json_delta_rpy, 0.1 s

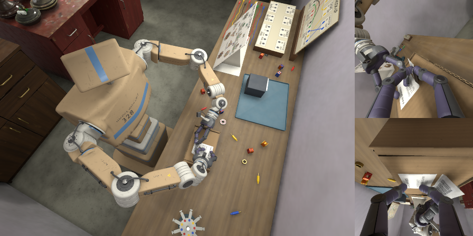R 529 -47 895, 6 67 -74, -100 3 -6, 25, tips 0 -23 147, 0 19 146. L 464 -23 908, -17 -94 -30, -63 34 -70, 0, tips 0 6 146, 0 -6 146. Base. Camera 503 -317 1785, -19 39 -90, 92 39 -3

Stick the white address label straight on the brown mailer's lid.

{"right": {"position": {"x": -0.7, "y": 0.4, "z": -1.8}, "grip": 0.26, "thumb": {"thumb_x": 0.0, "thumb_y": 1.0, "thumb_z": -0.7}}}
